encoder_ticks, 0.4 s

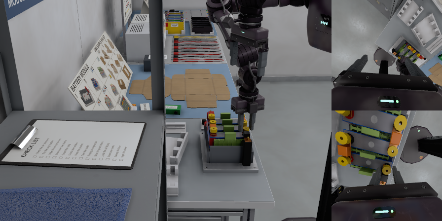R joints 76 37 -107 107 -69 -18 82, 381 -130 142, 0 0 -100, -97 23 0, 32. L joints 121 5 -110 78 -80 33 161, 512 -5 439, 0 0 -100, 0 -100 0, 110. Torso joints 915. Base. Camera 1296 849 829, -46 -78 -42, -86 51 -2
2917,2464,827,3267,1268,1844,2984,32,3423,2104,792,2938,1141,2428,3877,110,915,0,0,2048

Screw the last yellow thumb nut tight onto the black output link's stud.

2915,2465,826,3265,1271,1841,2981,15,3423,2103,792,2937,1141,2428,3877,110,915,0,0,2048
